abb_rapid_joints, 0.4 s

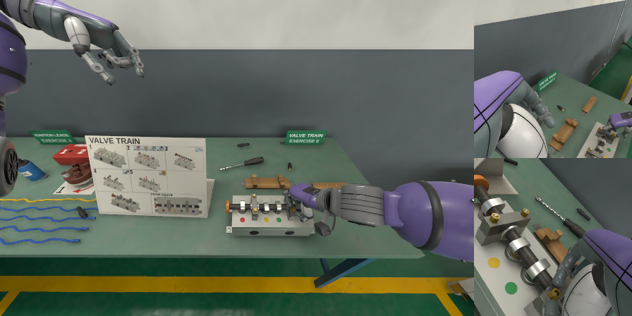R joints 82 71 -99 132 30 -48 58, 376 -180 112, 3 1 -100, 90 42 4, 10, tips 18 29 106, 18 64 108, 7 44 69, -10 40 63. L joints 90 41 -20 73 102 -111 13, 461 223 488, -40 -49 -77, -77 64 0, 25, tips 15 -19 125, 15 -75 125, 6 -43 74, -10 -40 66. Torso joints 514. Base. Head 0 42. Camera 116 0 576, 74 0 -67, 0 -100 0
T_ROB_R: MoveAbsJ [82.2,70.9,-99.2,132.3,30.4,-47.6,57.9], vmax, fine, tool0;
T_ROB_R: g_MoveTo 9.9;
T_ROB_R: Set_thumb [17.9,29.0,106.3];
T_ROB_R: Set_index [18.4,64.1,107.8];
T_ROB_R: Set_middle [6.7,43.7,69.4];
T_ROB_R: Set_ring [-9.8,40.2,63.0];
T_ROB_L: MoveAbsJ [90.3,40.7,-19.8,72.7,102.3,-110.6,12.9], vmax, fine, tool0;
T_ROB_L: g_MoveTo 25.0;
T_ROB_L: Set_thumb [14.9,-19.0,124.9];
T_ROB_L: Set_index [14.7,-74.7,125.5];
T_ROB_L: Set_middle [6.4,-43.3,74.4];
T_ROB_L: Set_ring [-9.9,-40.2,65.8];
Set_torso [513.7];
Set_base [0.0,0.0,0.0];
Set_head [-0.1,42.3];

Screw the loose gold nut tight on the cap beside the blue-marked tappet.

T_ROB_R: MoveAbsJ [99.8,70.4,-115.3,120.9,77.2,-26.9,-5.6], vmax, fine, tool0;
T_ROB_R: g_MoveTo 9.4;
T_ROB_R: Set_thumb [17.9,29.7,105.9];
T_ROB_R: Set_index [17.4,64.1,107.8];
T_ROB_R: Set_middle [5.7,43.7,74.4];
T_ROB_R: Set_ring [-9.8,40.2,66.0];
T_ROB_L: MoveAbsJ [90.4,40.7,-19.8,72.6,102.3,-110.6,12.9], vmax, fine, tool0;
T_ROB_L: g_MoveTo 24.9;
T_ROB_L: Set_thumb [15.0,-19.0,124.9];
T_ROB_L: Set_index [14.6,-74.5,125.4];
T_ROB_L: Set_middle [6.3,-43.4,74.6];
Set_base [0.1,0.1,0.0];
